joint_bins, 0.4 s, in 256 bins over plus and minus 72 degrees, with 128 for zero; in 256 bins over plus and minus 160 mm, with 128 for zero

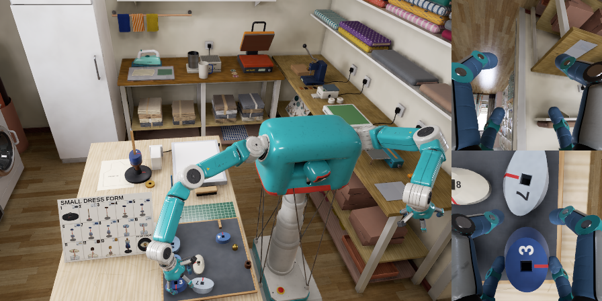R joints 62 80 -100 52 143 -69 12, 412 -611 65, 1 36 -93, 69 -68 -25, 74, tips 0 -41 123, 41 0 123, 0 46 124, -46 0 124. L joints 121 40 -110 74 -66 114 -71, 474 260 375, -23 59 -77, -48 -76 -44, 84, tips 0 48 123, 49 0 123, 0 -49 123, -49 0 123. Torso joints 458. Base. Camera 1160 -623 1257, -79 16 -60, 18 98 4

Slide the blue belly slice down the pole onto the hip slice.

137 149 132 146 114 112 113 119 128 128 128 128 128 128 128 125 127 131 128 127 128 128 128 128 128 128 128 171 128 128 128 128 128 128 128 128 128 128 128 128 128 128 128 128
